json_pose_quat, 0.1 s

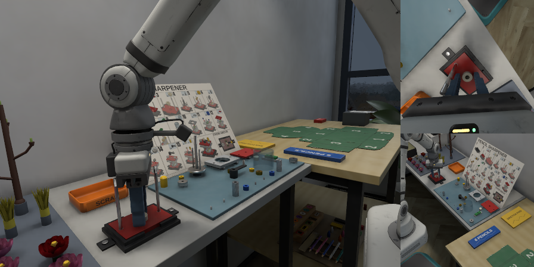R 507 206 29, 0 1 -100, -69 72 1, 32. Camera 184 458 245, 57 -80 -19, -82 -58 -5
{"arm": {"position": [0.507, 0.206, 0.029], "rotation": [0.003, -0.373, 0.928, 0.005], "gripper": 0.032}}

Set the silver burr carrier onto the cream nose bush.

{"arm": {"position": [0.507, 0.206, 0.048]}}
